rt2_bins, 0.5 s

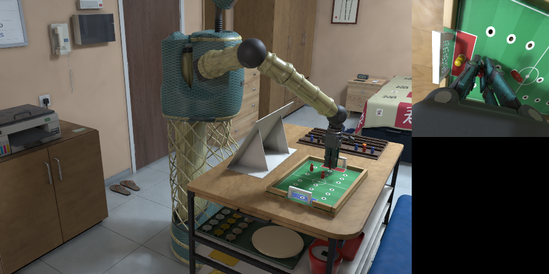R 747 -368 59, 0 0 -100, -25 -97 0, 10. Base. Camera 828 -1996 749, -37 86 -34, 92 39 -1

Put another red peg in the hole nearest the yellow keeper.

0 128 128 121 128 128 128 255 128 128 128
